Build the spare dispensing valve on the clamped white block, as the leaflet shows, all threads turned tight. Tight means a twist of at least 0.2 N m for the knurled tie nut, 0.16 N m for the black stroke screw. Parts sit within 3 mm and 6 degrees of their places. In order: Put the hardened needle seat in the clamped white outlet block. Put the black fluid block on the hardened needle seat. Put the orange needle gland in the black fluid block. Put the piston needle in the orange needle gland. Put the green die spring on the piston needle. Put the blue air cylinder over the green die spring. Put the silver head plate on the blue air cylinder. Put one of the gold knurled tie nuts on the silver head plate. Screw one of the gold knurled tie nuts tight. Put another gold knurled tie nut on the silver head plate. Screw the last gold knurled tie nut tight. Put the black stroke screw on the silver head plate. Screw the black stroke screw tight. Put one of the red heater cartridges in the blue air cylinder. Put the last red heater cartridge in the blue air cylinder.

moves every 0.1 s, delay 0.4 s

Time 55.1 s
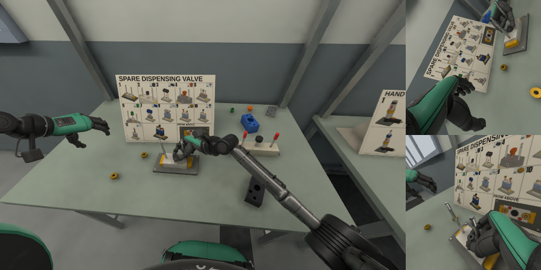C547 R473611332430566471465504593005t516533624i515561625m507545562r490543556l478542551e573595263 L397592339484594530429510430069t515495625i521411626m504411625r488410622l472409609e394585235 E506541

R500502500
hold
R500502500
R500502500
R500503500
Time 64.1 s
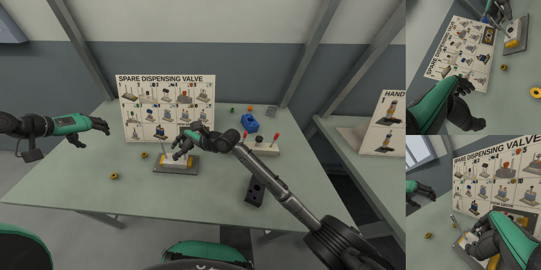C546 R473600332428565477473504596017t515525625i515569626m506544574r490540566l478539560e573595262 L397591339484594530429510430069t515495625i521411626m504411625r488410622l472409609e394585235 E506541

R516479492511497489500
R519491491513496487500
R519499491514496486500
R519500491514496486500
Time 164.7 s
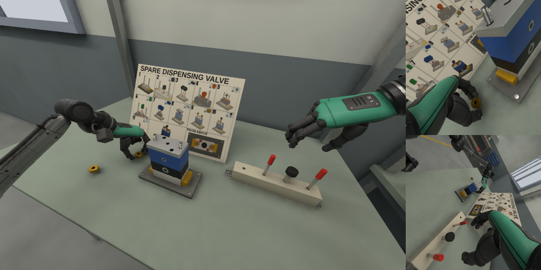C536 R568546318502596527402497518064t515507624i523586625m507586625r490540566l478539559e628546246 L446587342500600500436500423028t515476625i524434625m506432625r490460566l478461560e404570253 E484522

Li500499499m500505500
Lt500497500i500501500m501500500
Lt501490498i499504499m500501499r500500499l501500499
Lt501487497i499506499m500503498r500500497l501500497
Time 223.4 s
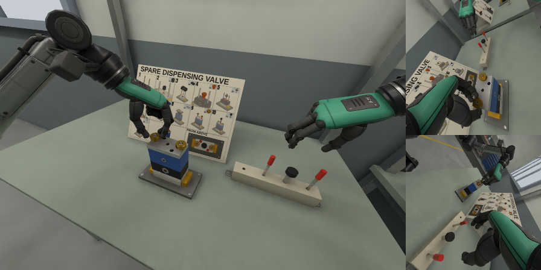C536 R568547318502596527402497518064t515507624i523586625m507586625r490540566l478539559e628547246 L470550327500600499406500466023t516475624i524434626m505439624r490457556l478458551e410550267 E484522

L519503491500482499500l500500502
L519504491500482499500i500501500
L519506492500481500500r500500502
L518510492501482500500l501500501
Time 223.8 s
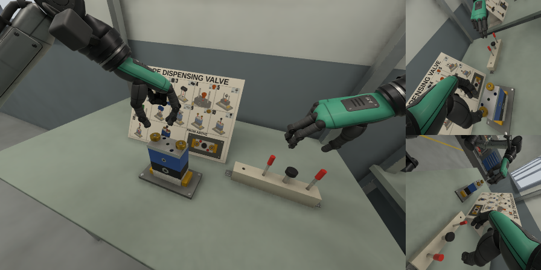C536 R568547318502596527402497518064t515507624i523586625m507586625r490540566l478539559e628547246 L475541326500600500413500450036t515479624i524427625m506428625r490458561l478460556e411546269 E484522

L517517492501483500500r500499501l501501501
L513521494500488499500e500506499
L507519497500494499500
L501513499500498500500
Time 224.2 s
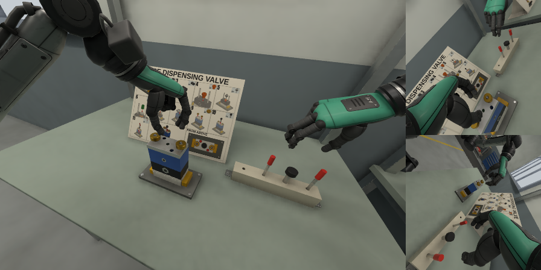C536 R568547318502596527402497518064t515507624i523586625m507586625r490540566l478539559e628547246 L483543322501600499429500429036t515479624i524428625m506428625r490461565l478460558e412546269 E484522

L500506499
hold
hold
hold
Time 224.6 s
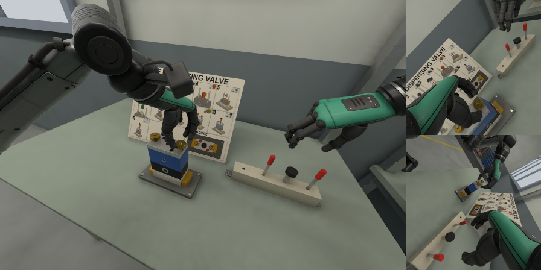C536 R568547318502596527402497518064t515507624i523586625m507586625r490540566l478539559e628547246 L489550320501600500443500418036t515479624i524428625m506428625r490460566l479461559e412548269 E484522

Lt500496500i500504500m500505500
hold
Lt500496500i500504500m500505500
Lt500496500i500504500m500505500
Li500504500m500505500
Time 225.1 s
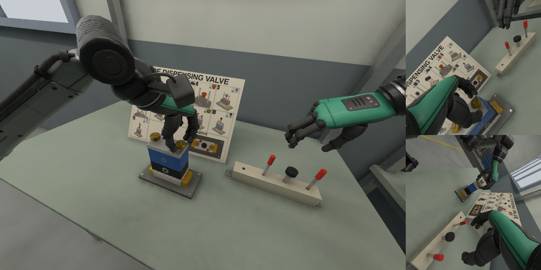C536 R568547318502596527402497518064t515507624i523586625m507586625r490540566l478539559e628547246 L489552320501600500443500418036t515479624i524428625m506428625r490460566l479461559e411549268 E484522

Lt500497500i500504500m500505500
Lt500501500i500504500m500501500
L500500500i500504500
Li500504500m500500499
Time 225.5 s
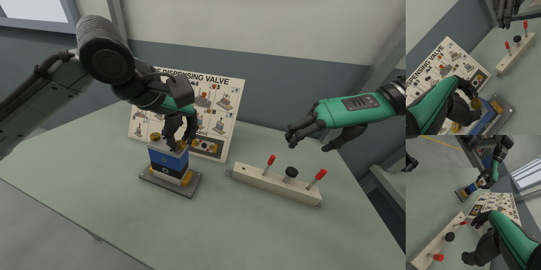C536 R568547318502596527402497518064t515507624i523586625m507586625r490540566l478539559e628547246 L489552320501600500443500418025t515474624i524433625m506434625r490460566l479461559e411549268 E484522

Lt500494499i499502500m500504499
Lt501484496i499506498m499508497r500500498l500500498
Lt502480494i498508496m499510496r500500497
L499500500500503500500t502479493i498510496m499511495l501500497
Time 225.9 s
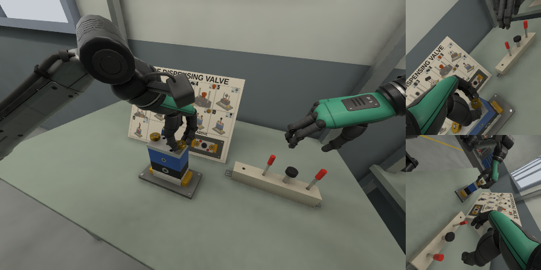C536 R568547318502596527402497518064t515507624i523586625m507586625r490540566l478539559e628547246 L489552320501600500443500418022t515474624i524438625m507436625r490460566l479461559e411549268 E484522

L499499501500508500500t502480494r500500497
L499499501499512500500r500500497l501499498
L499499501500513500500t501477492i499511496m500512495l500500498
L499500501500513500500t500474490i498513495m500513494r500500497l500500498
L499500500500513500500t499471489i498514495m500514494l500500498
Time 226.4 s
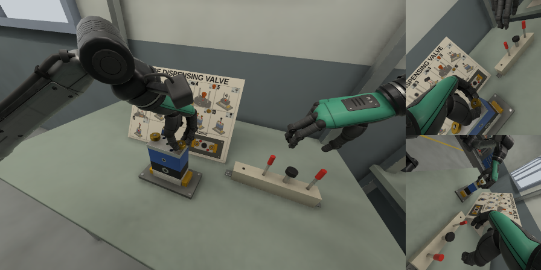C536 R568547318502596527402497518064t515507624i523586625m507586625r490540566l478539559e628547247 L489552320501600499441500419018t516471624i523439625m506438625r491460563l479461556e411549268 E484522

L500500500500513500500i498515495r499499497l500499498
L500500500500513500500t497472489l500499498
L500500500500514500500t495472488m499512494
L500500500499514500500
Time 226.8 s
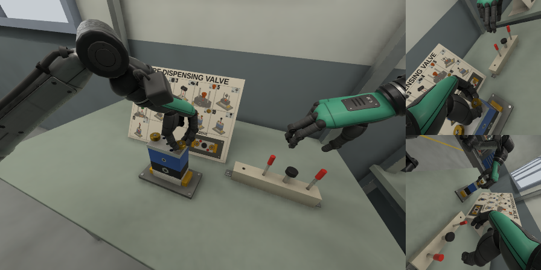C536 R568547318502596527402497518064t515507624i523586625m507586625r490540566l478539559e628547247 L489552320501600499427500431017t519471624i523439625m506439625r491460559l479461554e411550268 E484522

L500500500499511500500t492472489r500499499l500499499
hold
Lt490473489i497516494m501511495r500498499
hold
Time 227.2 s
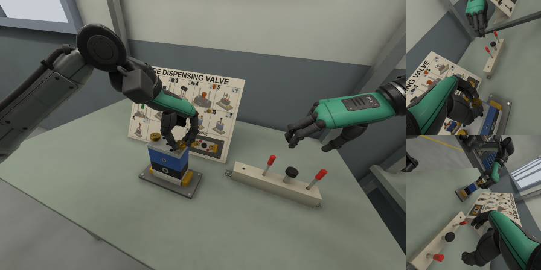C536 R568547318502596527402497518064t515507624i523586625m507586625r490540566l478539559e628547246 L489552320501600499416500446016t522470624i524438625m505440624r490459557l479459552e412551269 E484522

Lt491474490
Lt495487497i500508498m500505498
Lt499500500i501500500m499500500r500501500
Lt500501500i500499500m499499500
Lt499501500i500498500m500498500
L500493499t499502500i500498500m500498500
L500483499t499503500i500497500m500497500
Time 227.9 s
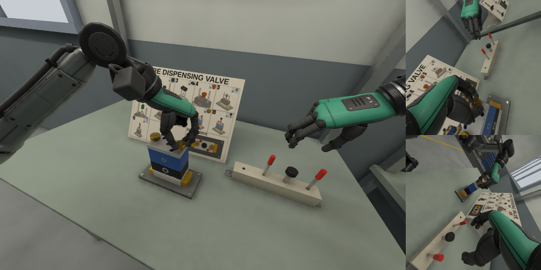C536 R568547318502596527402497518064t515507624i523586625m507586625r490540566l478539559e628547246 L489552320501600499413500451016t523470624i523438626m506440624r490457556l478458551e413551269 E484522

L492474496502499500500t496509500i500491500m500489500r500500503l500501501
L479472490505498500500t494507500m501489500r500501504l500502505
L464478483508498500500t494504500r500501507l500501504
L453489478510498499500t496501500l500501503
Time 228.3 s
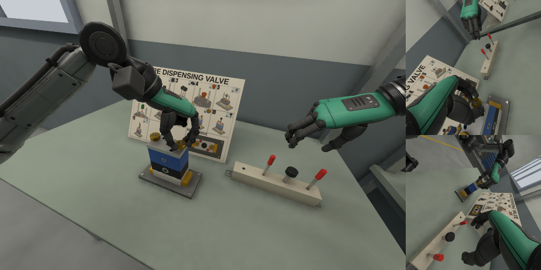C536 R568547318502596527402497518064t515507624i523586625m507586625r490540566l478539559e628547246 L489551320501600498412500452021t523473624i524435626m505438625r490458556l478458551e413551269 E484522

L448498476511498500500r500500504l501502503
L448501475511498500500t499500500l501501503
L448503475509498501500r500500502
L448504476507498501500l500500501
